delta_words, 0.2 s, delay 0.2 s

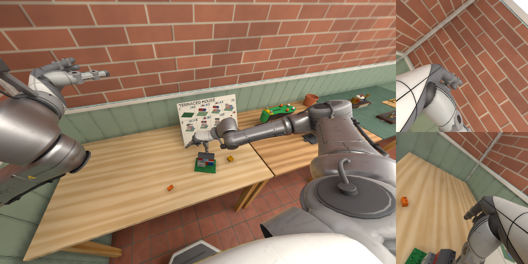R -6 591 467, -22 98 2, -96 -21 19, 72, tips 9 -9 133, 16 111 135, 7 47 79, -11 43 70. L -300 122 374, 41 -2 91, 91 1 -41, 104, tips 9 10 133, 25 -112 135, 6 -113 135, -11 -113 131. Camera 722, 0 70 72, 100 0 0

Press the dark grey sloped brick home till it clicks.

R left 4 down 19 away 2 tipaway 1 tipleft 1 open 1t500501501i500500500m500501501r500500501 L near 1 tipaway 0
